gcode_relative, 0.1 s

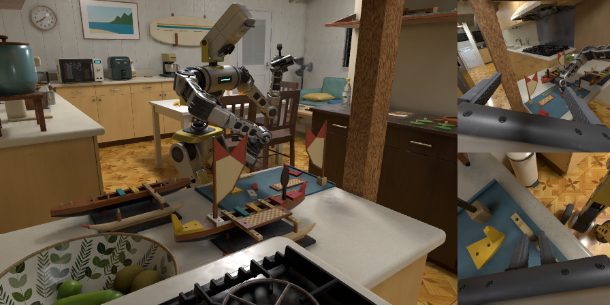R 323 -248 780, -45 -36 -82, -62 78 0, 18. L 311 239 1211, 57 -82 -7, -77 -50 -38, 110. Base. Camera 1042 -1322 1276, -54 79 -29, 82 57 0

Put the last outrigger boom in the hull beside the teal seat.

T1 G91 G1 X0.0 Y0.0 Z0.0 A0.0 B0.0 C0.0 S0.0
